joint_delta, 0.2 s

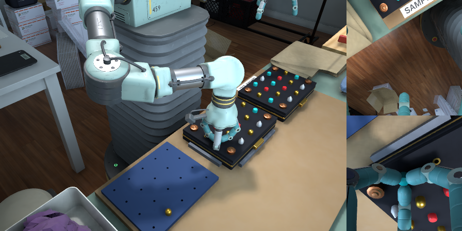R joints 74 37 -87 101 -136 103 92, 488 -170 69, 1 1 -100, -51 86 0, 10, tips 0 -13 132, 10 5 132, -13 8 131. L joints 105 65 -80 130 -117 129 -68, 341 296 304, 0 0 -100, 0 -100 0, 142, tips 0 82 147, 71 -41 147, -71 -41 147. Torso joints 333. Base. Camera 796 -679 661, -53 55 -64, 72 70 1

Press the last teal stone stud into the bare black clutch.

R511501498498511511490490t500502499i496498498m504498499 L501500500499500501499500 B500500500
